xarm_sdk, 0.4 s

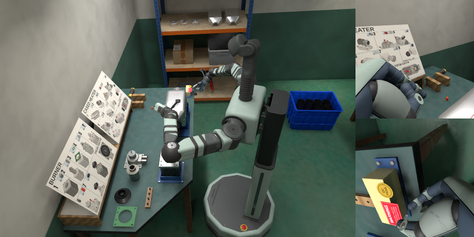R 521 -495 819, 63 78 -4, -2 -3 -100, 11, tips 13 23 104, 13 55 105, 5 36 63, -8 34 56. L 519 20 1065, 18 -78 -60, -97 -5 -22, 0, tips 18 -37 68, 14 -41 105, 5 -37 62, -8 -34 55. Base. Camera -80 1054 2060, 32 -66 -68, -92 -38 -7
right.set_servo_cartesian([521.4, -495.4, 818.9, -92.1, -0.4, -39.1])
right.set_gripper_position(112)
right.move_thumb(12.8, 22.8, 104.5)
right.move_index(12.5, 55.4, 105.2)
right.move_middle(5.4, 36.5, 62.6)
right.move_ring(-8.4, 33.7, 55.8)
left.set_servo_cartesian([519.4, 20.1, 1065.2, -159.7, -50.1, -102.9])
left.set_gripper_position(0)
left.move_thumb(18.0, -37.3, 67.9)
left.move_index(14.4, -40.5, 104.7)
left.move_middle(5.2, -36.6, 62.4)
left.move_ring(-8.4, -33.8, 55.3)
base.move(0.0, 0.0, 0.0)

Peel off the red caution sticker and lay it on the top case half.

right.set_servo_cartesian([531.4, -483.7, 819.3, -92.1, -0.4, -38.7])
right.set_gripper_position(114)
right.move_thumb(13.0, 22.6, 104.5)
right.move_index(12.3, 55.7, 105.2)
right.move_middle(5.3, 35.9, 62.2)
right.move_ring(-8.4, 33.8, 56.5)
left.set_servo_cartesian([519.7, 20.3, 1065.1, -159.8, -50.1, -102.9])
left.move_thumb(17.8, -37.3, 67.9)
left.move_index(14.3, -40.3, 104.9)
left.move_middle(5.2, -36.6, 62.3)
left.move_ring(-8.4, -33.8, 55.2)
